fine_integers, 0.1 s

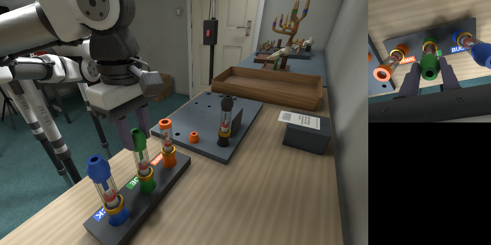R 703 -155 177, 0 0 -100, 3 -100 0, 33. Camera 947 -325 387, -50 68 -54, 82 57 -4
70344,-15483,17747,-31402,-451,7,3326

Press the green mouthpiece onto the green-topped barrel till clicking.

70360,-15485,17748,-31398,-465,26,2100
